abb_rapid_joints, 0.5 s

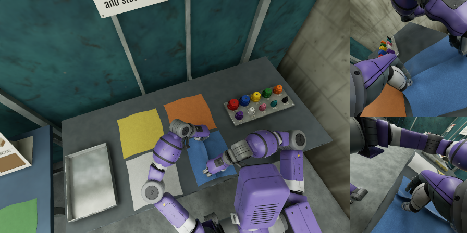R joints 150 30 -69 118 113 -71 4, 401 49 33, 0 0 -100, 0 100 0, 34, tips 15 22 124, 24 71 125, 6 72 125, -10 40 66. L joints 154 34 -83 81 126 -80 -38, 576 50 45, 0 0 -100, 0 100 0, 0, tips 15 -43 122, 17 -57 123, 6 -45 62, -10 -44 55. Torso joints 109. Base. Camera 258 221 989, 46 -8 -88, -30 -95 -8
T_ROB_R: MoveAbsJ [149.8,30.4,-69.0,118.1,112.9,-71.1,4.3], vmax, fine, tool0;
T_ROB_R: g_MoveTo 33.9;
T_ROB_R: Set_thumb [15.3,22.4,124.3];
T_ROB_R: Set_index [23.5,71.1,125.2];
T_ROB_R: Set_middle [5.9,71.6,125.0];
T_ROB_R: Set_ring [-10.0,40.3,66.3];
T_ROB_L: MoveAbsJ [153.8,34.1,-82.9,81.1,126.5,-80.3,-37.8], vmax, fine, tool0;
T_ROB_L: g_MoveTo 0.0;
T_ROB_L: Set_thumb [14.9,-43.1,121.5];
T_ROB_L: Set_index [16.5,-57.2,123.2];
T_ROB_L: Set_middle [6.4,-45.1,62.4];
T_ROB_L: Set_ring [-10.1,-43.5,55.5];
Set_torso [108.7];
Set_base [0.0,0.0,0.0];

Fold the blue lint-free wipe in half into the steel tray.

T_ROB_R: MoveAbsJ [148.7,30.8,-69.6,118.9,111.8,-70.5,4.2], vmax, fine, tool0;
T_ROB_R: g_MoveTo 34.2;
T_ROB_R: Set_thumb [15.4,22.2,124.3];
T_ROB_R: Set_index [23.5,71.0,125.2];
T_ROB_R: Set_middle [5.9,70.9,125.0];
T_ROB_R: Set_ring [-10.3,40.3,66.3];
T_ROB_L: Set_thumb [18.4,-62.7,112.3];
T_ROB_L: Set_index [20.4,-37.8,114.1];
T_ROB_L: Set_middle [6.3,-45.2,62.4];
T_ROB_L: Set_ring [-10.0,-43.6,55.5];
Set_base [0.0,0.1,0.0];
